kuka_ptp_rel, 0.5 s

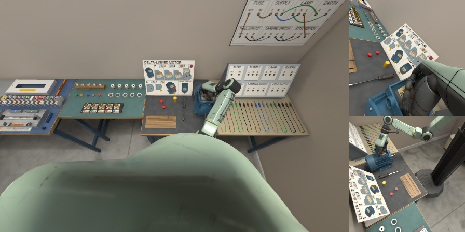R joints 14 28 83 35 -91 -57, 692 -13 190, 4 4 -100, 63 77 6, 0, tips 22 43 129, 25 67 131, 8 53 86, -14 49 78. Torso joints 752. Base. Camera 92 21 914, 46 15 -88, 31 -95 0

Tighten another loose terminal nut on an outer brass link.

PTP_REL {A1 -0.03, A2 -0.02, A3 0.06, A4 -0.02, A5 -0.01, A6 0.03}
GRIP(3.9)
SET_thumb({thumb_x -7.1, thumb_y -7.8, thumb_z 1.9})
SET_index({index_x 4.0, index_y 8.7, index_z 2.5})
